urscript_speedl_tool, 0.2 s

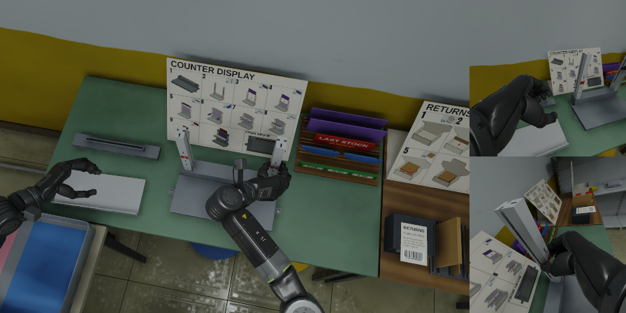R 123 957 355, 16 62 77, 98 3 -22, 18, tips 14 34 126, 23 67 128, 5 68 127, -12 73 122, -27 76 109. L -354 928 296, 65 75 11, -12 24 -96, 37, tips 15 -21 125, 21 -73 125, 4 -73 125, -12 -73 122, -28 -76 109. Base. Camera 1163, 2 93 37, 100 -2 0

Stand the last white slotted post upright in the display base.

speedl(in_tool([-0.067, 0.006, 0.051, 0.00, 0.00, 0.00]), a=5) # right
rq_move(246) # right
set_thumb([0.000, 0.000, 0.000]) # right
set_index([0.000, 0.000, 0.000]) # right
set_middle([0.000, 0.000, 0.000]) # right
set_ring([0.000, 0.000, 0.000]) # right
set_little([0.000, 0.000, 0.000]) # right
speedl(in_tool([0.000, 0.000, 0.000, 0.00, 0.00, 0.00]), a=5) # left
rq_move(156) # left
set_thumb([0.000, 0.000, 0.000]) # left
set_index([0.000, 0.000, 0.000]) # left
set_middle([0.000, 0.000, 0.000]) # left
set_ring([0.000, 0.000, 0.000]) # left
set_little([0.000, 0.000, 0.000]) # left
set_base([0.000, 0.000, 0.00])
